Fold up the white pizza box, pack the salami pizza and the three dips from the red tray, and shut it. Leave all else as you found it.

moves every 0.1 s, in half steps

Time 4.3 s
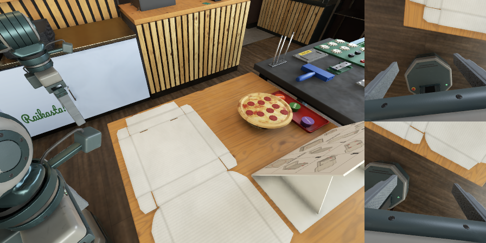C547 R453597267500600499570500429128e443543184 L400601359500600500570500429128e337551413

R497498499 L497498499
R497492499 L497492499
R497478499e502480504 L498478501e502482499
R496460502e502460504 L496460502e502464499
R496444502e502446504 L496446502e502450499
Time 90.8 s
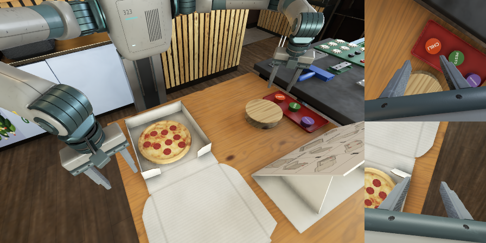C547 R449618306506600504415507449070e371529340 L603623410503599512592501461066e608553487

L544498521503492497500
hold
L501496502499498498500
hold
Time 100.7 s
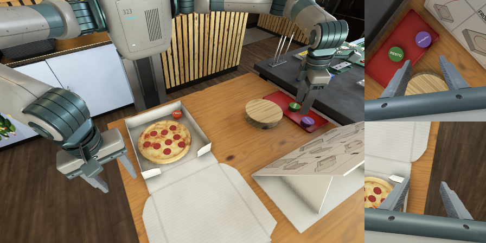C547 R449618303506600503411506456070e372528340 L612623376513599497476500403063e603553463

L591500489499532498500
L549498492
hold
hold
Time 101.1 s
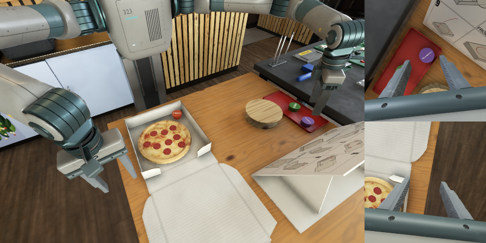C547 R449618303506600503411506455070e372528340 L621623375513599496465500406066e603553463

L498496501
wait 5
L496498502
L496498500
hold
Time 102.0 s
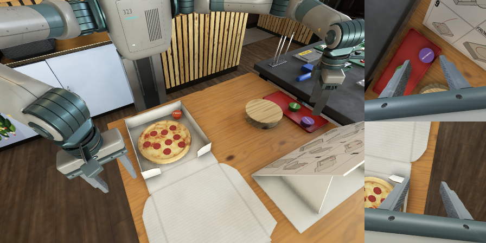C547 R449618303506600503411506456070e372528340 L621623375513599495466500406066e603553463

hold
hold
L500540500
L504580498500502500500e493534483
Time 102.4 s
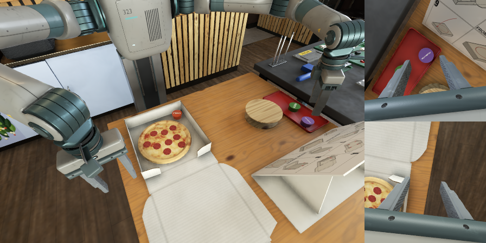C547 R449618303506600503411506456070e372528340 L621624374513599495466500406066e603553462

L504600498e491544484
L502590499e492538486
L500562500
R499498503 L499536503
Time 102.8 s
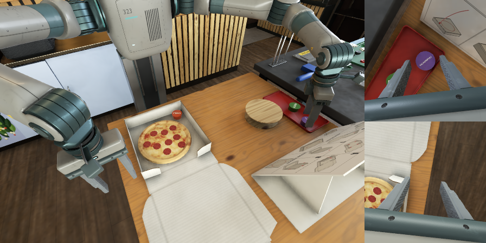C547 R449618303506600503411506455070e372528340 L622640374513599496465500406066e602560461

hold
L498504501
L498500501
L498500501500500500473
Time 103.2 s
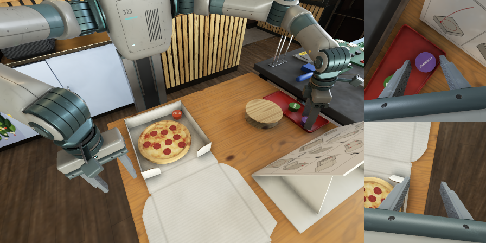C547 R449618303506600503411506456070e372528340 L622642374513599495465500406066e602561461

hold
hold
hold
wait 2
L496450502
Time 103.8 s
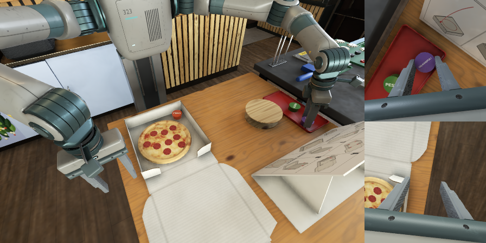C547 R449618303506600503411506456070e372528340 L622642374513599496465500406044e602561461

L489408500
L460390493
L425408487
L391444479500500500500
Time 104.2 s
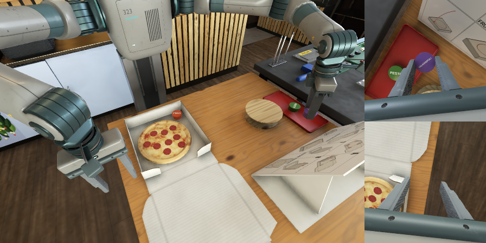C547 R449618304506600503411506456070e372528340 L616627373513599495465500406044e603554461

L372472474
L362490472
L360496473
L358498474
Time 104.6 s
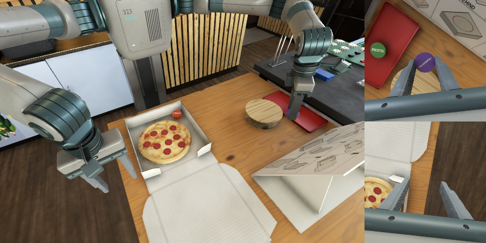C547 R449618303506600503411506456070e372528340 L597624368514599495465500406044e600553455

L358500474
L357500472e463502429
Re507504497 L359498471e459498424
L359498471
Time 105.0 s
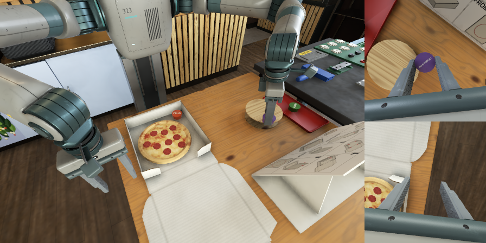C547 R449618303506600503411506455070e372528340 L574624363514599495465500406044e595553444

L358500474
L360496473
L358498474
L360498473
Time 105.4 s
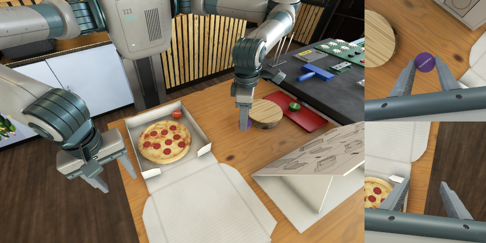C547 R449618303506600503411506456070e372528340 L547624358513599495465500406044e586553431

L360498473
L360498473
L360498473
L360498473
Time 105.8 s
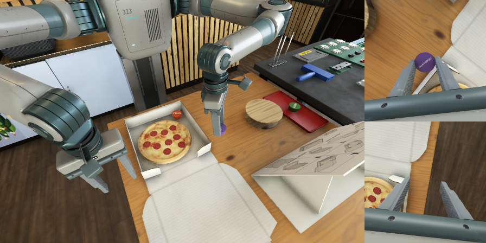C547 R449618303506600503411506456070e372528340 L524624353513599495465500406044e573554417

L367498474
L405498482
L449498493
L485498500
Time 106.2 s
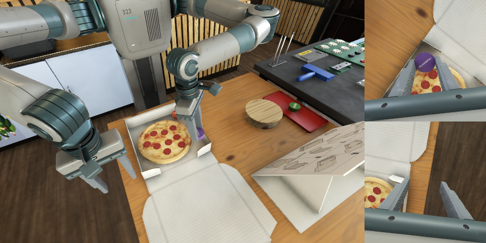C547 R449618303506600503411507456070e372528340 L506624349514599495465500406044e561555408

hold
hold
hold
hold
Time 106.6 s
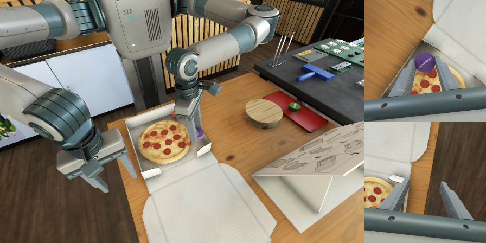C547 R449618303506600503411506455070e372528340 L506624349513599495465500406044e561555408

hold
L503498503
hold
hold
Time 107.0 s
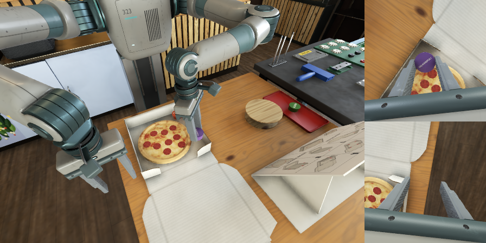C547 R449618303506600503411507456070e372528340 L506624349513599495465500406044e561555408

hold
hold
L502536504
L502572504
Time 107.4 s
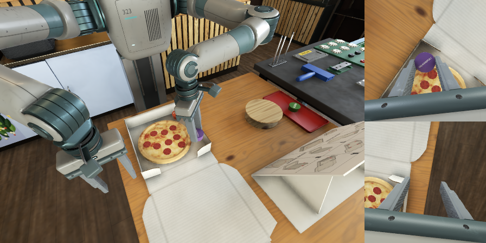C547 R449618303506600503411507456070e372528340 L506627349513599495465500406044e561555408

L502592504
L501584502
L501560502
L499536503500500500510
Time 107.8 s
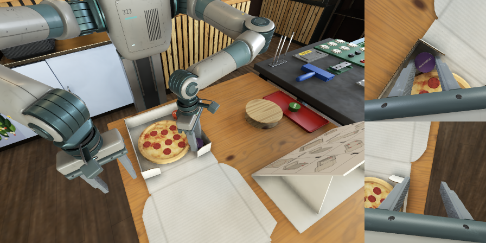C547 R449618303506600503411507455070e372528340 L506640349513599495465500406044e560564408

L500516504500500500506
hold
L501500502
hold
hold
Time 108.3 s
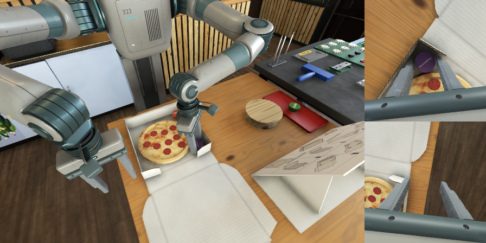C547 R449618303506600503411507456070e372528340 L506642349513599496465500406050e560565408

L501450502
L503406503
L517380510
L537392521501500502503
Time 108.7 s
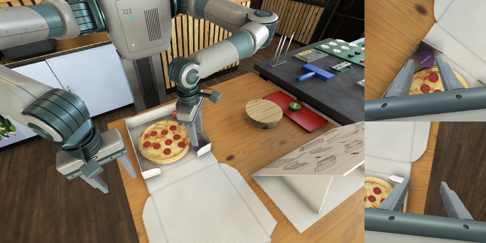C547 R449618303506600503411507456070e372528340 L507631349513599495465500406050e562558408

L573428534502500506500
L604462545503500507500
L625488553504500509500
L631498557504500509500
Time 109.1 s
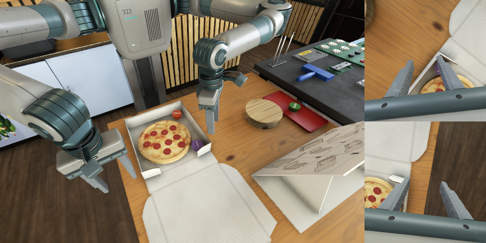C547 R449618303506600503411507455070e372528340 L524622356509600496465500406053e575554418

L629500558504500509500
L629500558503500507504
L629500558503500507500
L631500557503500507500
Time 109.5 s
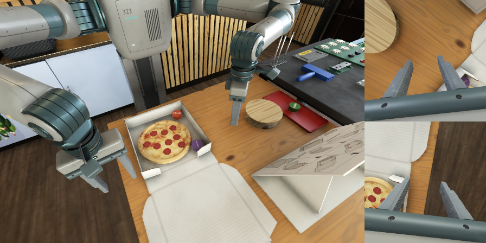C547 R449618303506600503411507456070e372528340 L546622365504600498465500407057e589555435

L631500557504498509500
L631500557504498509503e550500592
L629500558504500509500e543494586
L629500558503500507500
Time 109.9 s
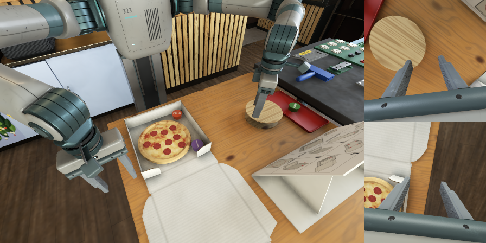C547 R449618303506600503411507455070e372528340 L565622374499600500465500406060e599555452

L628500556503500507500
L630500555503500507500
L630500555503500507500
L631500557503500507504
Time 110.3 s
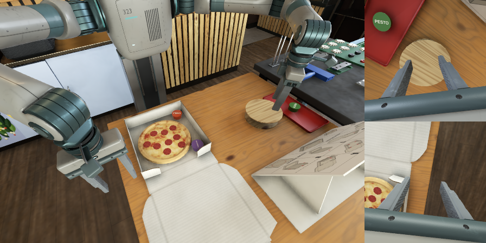C547 R449618303506600503411506456070e372528340 L587623383494600502465500406060e604555466

L629500558503500507500
L628500556503500507500
L628498556503500507500
L622498552502500506500
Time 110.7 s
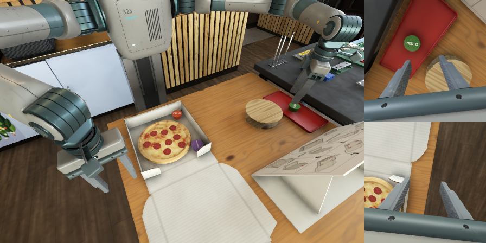C547 R449618303506600503411506456070e372528340 L612623393488599504465499406064e606555474

L586498539502500504500
hold
L513498510502500499500
L501498502
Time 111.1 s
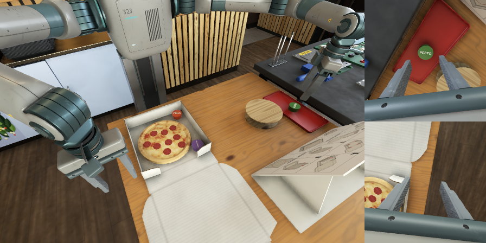C547 R449618303506600503411506456070e372528340 L620623397486599505465500406064e607555476

hold
hold
L497540499
L497578499499498498500
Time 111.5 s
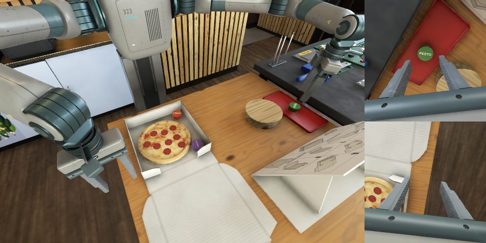C547 R449618303506600503411506455070e372528340 L620624396487599505465500406064e607556476

L496600500e494540487
L498588501e496532485
L498562501
L499536503
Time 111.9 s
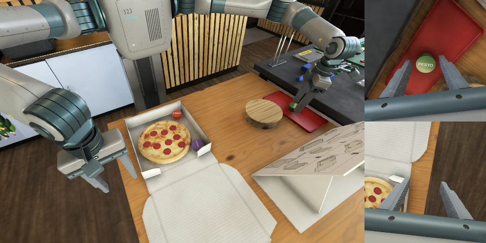C547 R450618303506600503411506455070e372528340 L620640396487599505466500406064e606561475

L498514501
hold
hold
L498498501500500500475
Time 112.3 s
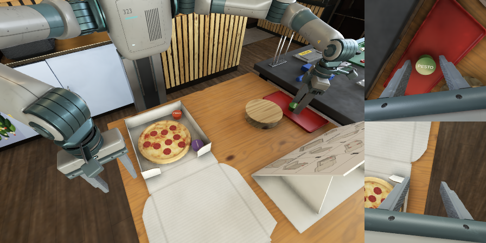C547 R449618303506600503411506456070e372528340 L620642396487599505466500406062e606562475

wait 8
L496496502
hold
hold
L498498501
hold
hold
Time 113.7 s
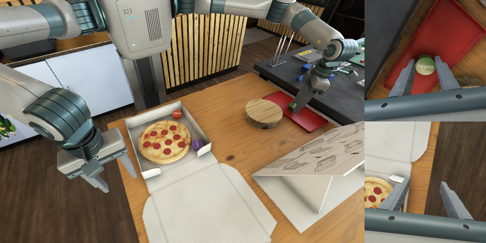C547 R449618303506600503411506456070e372528340 L620642396487599505466500406044e606562475

L496452502
L489408500
L459392496
L423408492
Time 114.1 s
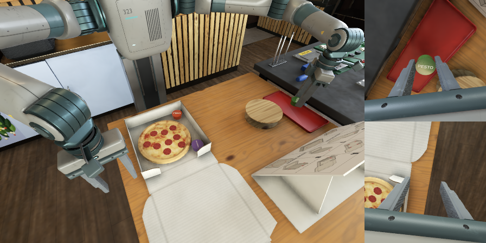C547 R450618303506600503411506455070e372528340 L618631396488599504466500406044e607558476

L388444487
L371472483
L360490484
L356498483e493504468
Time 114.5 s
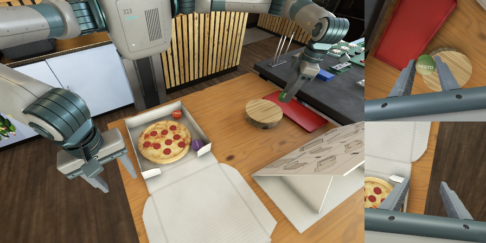C547 R449618303506600503411506456070e372528340 L599624393488599504466500406044e607556476

L354500484e490502456
L356500483501500502500
L356500483
L356500483
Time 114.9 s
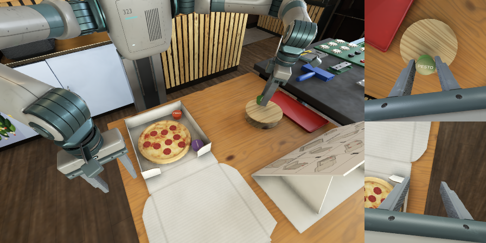C547 R449618303506600503411506456070e372528340 L578624390488599505466500406044e605556469

L356500483
L356498483
L358498483e466506416
L358498483e463504414
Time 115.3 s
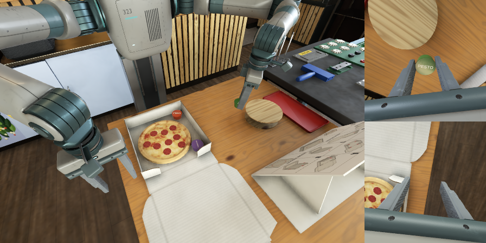C547 R449618303506600503411506456070e372528340 L551624387488599505466501406044e601558457

L358498483e456502408
L358500484
L358498484
L358500484
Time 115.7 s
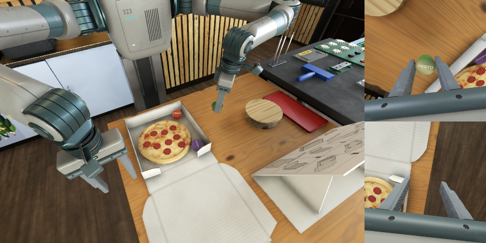C547 R449618303506600503411506456070e372528340 L527625383488599505466501406044e593558442

L358500483
L358498483
L358498484
L358498484e410504406
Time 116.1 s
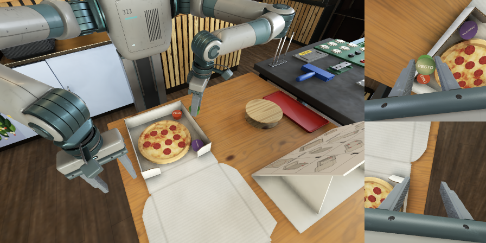C547 R449618303506600503411506456070e372528340 L503625380488599505466501406044e581560425

L358500484e405504410
L358498483e400502414
L358500484
L360498484
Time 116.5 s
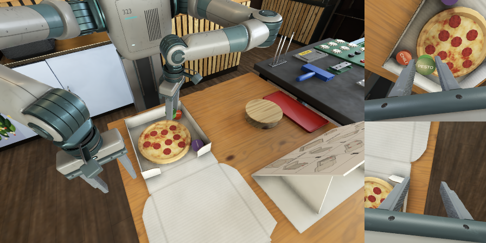C547 R449618303506600503411506456070e372528340 L480625377488599505466501406044e564560410

L360498484
L360498484
L358500484
L367500485
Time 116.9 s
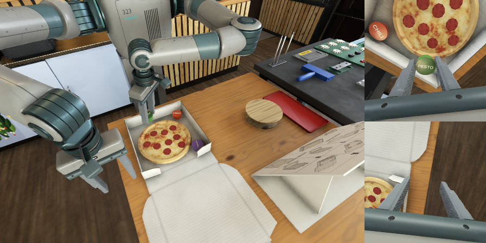C547 R449618303506600503411507456070e372528340 L456625373488599506466501406044e544560399

L405498491
hold
hold
hold
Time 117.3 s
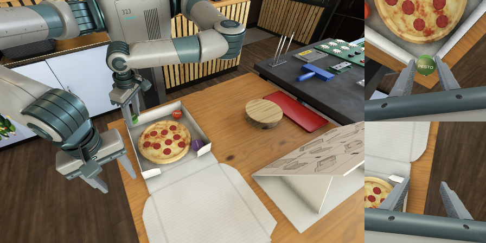C547 R449618303506600503411507456070e372528340 L444625372488599505466500406044e533560395

L501498502
hold
L500516504
L500550511500502500500
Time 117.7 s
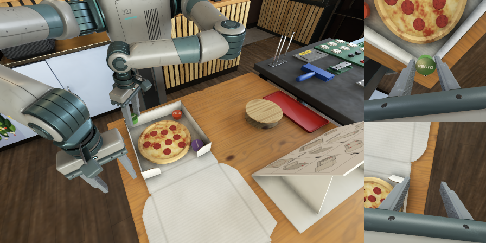C547 R449618303506600503411507456070e372528340 L444625372487599505466500406044e533561395

L503574512
L502584510
L502570506
L500548504
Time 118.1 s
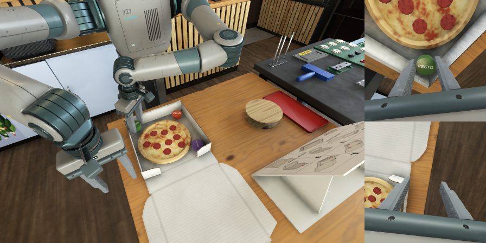C547 R449618303506600503411507456070e372528340 L444637373487599505465501406044e533569396

L500524504498500501510
L502510504500500500506
hold
L502500504500500500500
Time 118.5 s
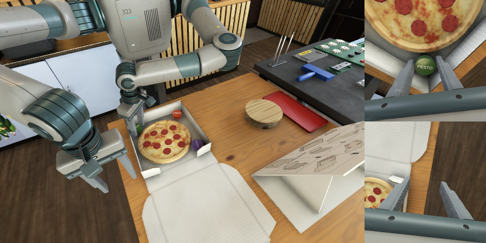C547 R449618303506600503411507456070e372528340 L444642373487599505465501406050e533571396

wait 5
L502498504
hold
hold
R507500497 L501454502
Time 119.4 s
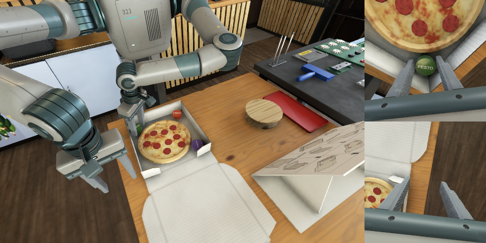C547 R449618303506600503411507456070e372528340 L444642374487599505465500406050e533571396

R516504491 L504410500
R522508486 L514384492500504500500
R524510485 L529390481499508498503
R526508485 L556428459499516498500
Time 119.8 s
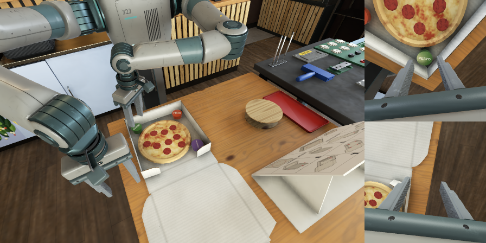C547 R453620301506600503411507456070e376530339 L447625371488599505462500407053e535561396

R524508485 L583466439497524497500
R523508483 L600494424497530497500
R525510483 L607504419496532495503
R523510483 L609506419496532495500
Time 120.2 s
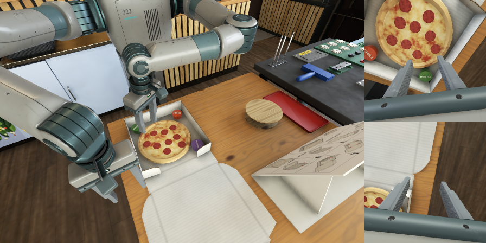C547 R457622297506600503411507456070e381532338 L463623359490599505447499415056e542558398

R524510485 L611508418496532495500
R524508485 L611508418494532496500
R524508485 L610508416494532496503
R523508483 L610506416493532494500
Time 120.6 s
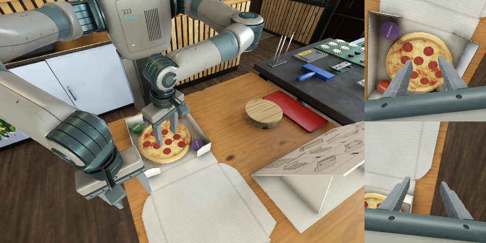C547 R460623295506600503411507456070e386534337 L479625346493600505434499425059e547557400

R524510485 L608506417495532493500
R523508483e544508496 L608506417493532494500
R524508485498500501500e546512496 L608508417494532496504
R526508485e545512498 L608508417494532496500
